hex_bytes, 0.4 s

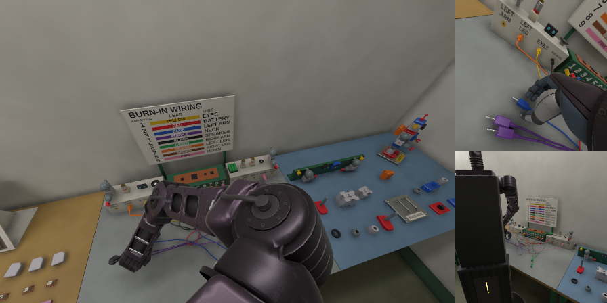R -325 773 218, -10 99 -1, -9 0 100, 25, tips 12 20 104, 20 58 106, 5 58 105, -8 33 55, -18 33 50. Base. Head -60 46. Camera 794, 0 72 69, 100 0 0

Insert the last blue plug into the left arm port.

7F87FE83E80880C7E7AF4800800800800800800800800800800800800800800800800800800800800
